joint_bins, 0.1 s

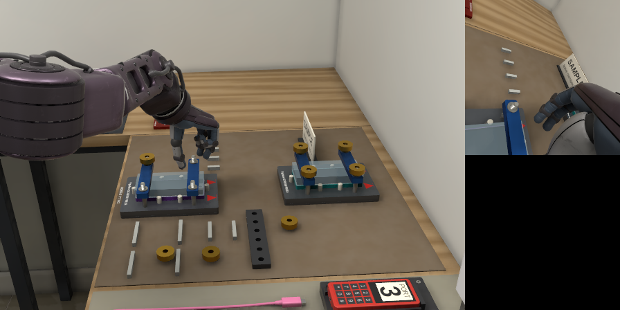R joints 93 66 -106 122 59 -48 45, 466 -190 88, -1 0 -100, 92 40 -1, 37, tips 12 14 105, 20 64 105, 5 64 105, -8 34 55, -18 33 50. Torso joints 617. Base. Camera 190 -968 537, 36 80 -48, 91 -42 -2

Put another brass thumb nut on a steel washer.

127 127 127 106 159 138 83 119 128 128 128 128 128 128 128 128 128 128 128 128 128 128 128 128 128 128 128
